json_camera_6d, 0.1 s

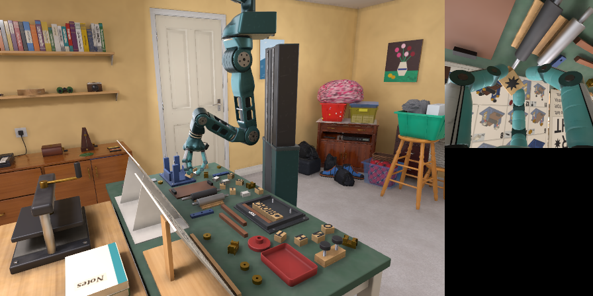R -128 104 1190, -2 99 -11, 45 -8 -89, 32, tips 0 -26 152, 17 10 150, -24 14 152. Base. Camera 526, -3 -97 -26
{"arm": {"position": [-0.128, 0.104, 1.190], "rotation": [0.895, 0.070, 0.441, 0.446, -0.085, -0.891], "gripper": 0.032, "thumb": [0.000, -0.026, 0.152], "index": [0.017, 0.010, 0.150], "middle": [-0.024, 0.014, 0.152]}, "base": [0.000, 0.000, 0.000]}

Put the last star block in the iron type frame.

{"arm": {"position": [-0.096, 0.117, 1.176], "rotation": [0.750, -0.043, 0.661, 0.659, -0.044, -0.751], "gripper": 0.016, "thumb": [0.000, -0.020, 0.150], "index": [0.015, 0.009, 0.150], "middle": [-0.016, 0.009, 0.149]}, "base": [0.000, 0.000, 0.000]}
